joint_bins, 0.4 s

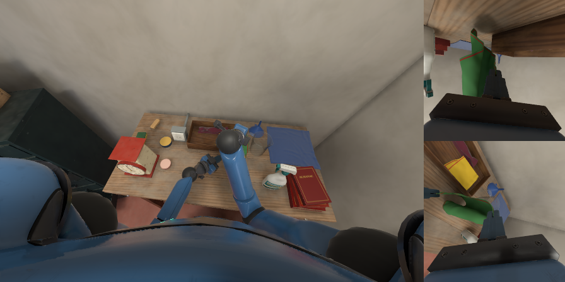R joints -37 13 131 -44 -110 125, 494 -84 366, 67 -31 -68, 61 -30 74, 2. L joints -16 -15 103 54 -32 -66, 482 -3 147, 68 -65 -34, 72 69 11, 2. Torso joints 825. Base. Camera 100 9 879, 55 7 -83, 12 -99 0

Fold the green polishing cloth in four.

140 119 142 168 141 122 3 157 129 156 91 73 132 0 128 128 128 128
